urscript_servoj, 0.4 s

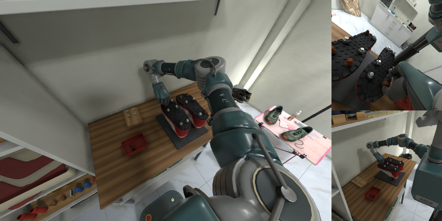R joints 92 37 -110 60 -65 110 23, 538 -275 192, -1 -1 -100, -100 2 1, 2, tips 12 34 123, 16 59 125, 7 45 63, -10 42 56, -22 42 51. Torso joints 722. Base. Head -30 49. Camera 122 -43 680, 57 -33 -76, -50 -87 0
servoj([1.6128, 0.6380, -1.9179, 1.0426, -1.1353, 1.9168, 0.4024])
rq_move(249)
set_thumb([0.012, 0.034, 0.123])
set_index([0.016, 0.059, 0.125])
set_middle([0.007, 0.045, 0.063])
set_ring([-0.010, 0.042, 0.056])
set_little([-0.022, 0.042, 0.051])
set_torso([0.722])
set_base([0.000, 0.000, 0.0000])
set_head([-0.5253, 0.8553])

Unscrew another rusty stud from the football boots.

servoj([1.7400, 0.6342, -2.0768, 1.3816, -1.4823, 1.8416, -0.1956])
rq_move(255)
set_thumb([0.016, 0.062, 0.110])
set_index([0.022, 0.028, 0.110])
set_middle([0.007, 0.044, 0.063])
set_ring([-0.011, 0.043, 0.056])
set_little([-0.021, 0.042, 0.051])
